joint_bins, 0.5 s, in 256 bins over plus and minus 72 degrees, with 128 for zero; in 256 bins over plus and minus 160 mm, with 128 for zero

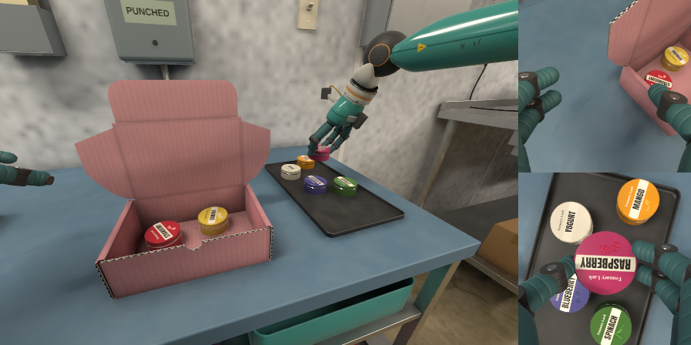R joints 69 67 -58 81 -102 55 -80, 635 -329 94, 44 16 -88, 34 -94 0, 46, tips 0 -32 145, 12 31 146, -12 32 146. L joints 30 68 -21 125 -119 43 -78, 500 196 159, 62 -54 -57, -65 -76 0, 79, tips 0 49 145, 12 -48 147, -12 -48 147. Torso joints 462. Base. Head -17 25. Camera 195 -27 262, 87 -26 -42, -29 -96 0

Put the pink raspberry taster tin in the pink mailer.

124 136 127 178 102 140 183 64 128 128 128 128 128 128 128 128 128 128 128 128 128 128 128 128 160 128 128 128 128 128 128 128 128 128 128 128 128 128 128 128
